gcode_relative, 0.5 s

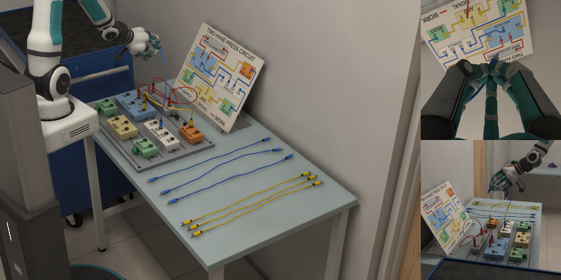R 601 130 322, 81 -3 -59, 59 16 79, 6, tips 0 -11 146, 9 -3 146, 6 9 146, -6 10 146, -10 -5 146. Base. Camera -770 -1561 1346, 58 59 -55, 71 -70 0

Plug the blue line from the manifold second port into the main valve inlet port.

G91 G1 X-32.7 Y91.2 Z-87.1 A-24.5 B13.0 C23.8 S0.0
